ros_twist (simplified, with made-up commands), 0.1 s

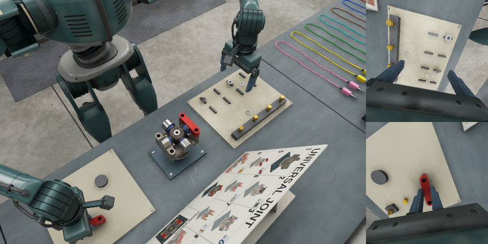R 506 -318 37, 0 0 -100, 97 -24 1, 18. L 425 291 119, 0 1 -100, -100 1 0, 110. Base. Camera 761 -211 716, -43 35 -83, 62 78 1

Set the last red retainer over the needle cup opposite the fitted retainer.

right_twist: {linear: {x: -0.005, y: 0.015, z: 0.142}, angular: {x: 0.00, y: 0.00, z: -0.08}}
right_gripper: {position: 0.010}
left_twist: {linear: {x: -0.030, y: 0.121, z: -0.066}, angular: {x: 0.00, y: 0.00, z: 0.00}}
left_gripper: {position: 0.070}
cmd_vel: {linear: {x: 0.000, y: 0.000}, angular: {z: 0.00}}
